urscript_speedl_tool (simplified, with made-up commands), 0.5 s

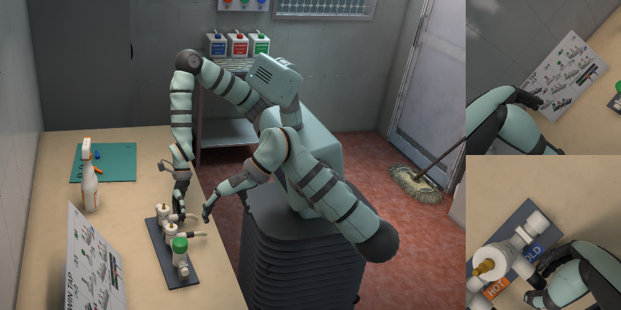R -89 922 1184, 26 42 -87, -21 91 37, 30, tips 13 18 105, 20 61 105, 5 61 105. L 40 644 842, 1 100 0, 96 -1 28, 81, tips 13 10 103, 18 -89 104, 3 -90 105. Base. Camera 973, 4 50 86, 100 -8 0

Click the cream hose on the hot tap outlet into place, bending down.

right: speedl(in_tool([-0.009, -0.036, -0.075, 0.00, 0.00, 0.00]), a=5)
right: rq_move(160)
right: set_thumb([0.000, 0.000, 0.000])
right: set_index([0.000, 0.000, 0.000])
right: set_middle([0.000, 0.000, 0.000])
left: speedl(in_tool([0.000, 0.000, 0.000, 0.00, 0.00, 0.00]), a=5)
left: rq_move(0)
left: set_thumb([0.000, 0.000, 0.000])
left: set_index([0.000, 0.000, 0.000])
left: set_middle([0.000, 0.000, 0.000])
set_base([0.000, 0.000, 0.000])
